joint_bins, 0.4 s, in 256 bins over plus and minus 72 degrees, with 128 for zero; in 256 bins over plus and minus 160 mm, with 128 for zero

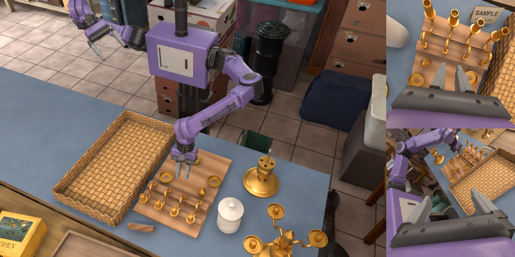R joints 142 68 79 110 120 88 -34, 399 -153 434, 17 74 -66, 88 -41 -24, 94. L joints 108 44 68 79 67 81 18, 658 285 128, 34 5 -94, 10 -99 -2, 25. Torso joints 831. Base. Camera 1272 596 1101, -64 -28 -72, -40 92 1

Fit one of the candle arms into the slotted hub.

128 128 128 128 128 128 128 255 122 111 130 102 136 131 111 68 128 128 128 128
